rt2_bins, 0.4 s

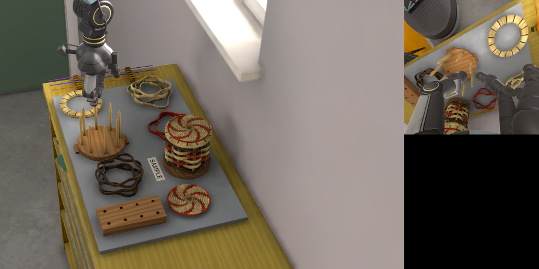R 588 208 159, -2 -3 -100, 59 81 -3, 19, tips 0 -22 175, 30 114 165, 0 20 178, -30 114 165. Base. Camera 119 -1235 1315, 38 66 -65, 89 -45 7

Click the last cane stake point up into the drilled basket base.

0 130 131 132 125 132 127 222 128 128 129 128 132 125 128 128 128 128 131 125 128 128 128
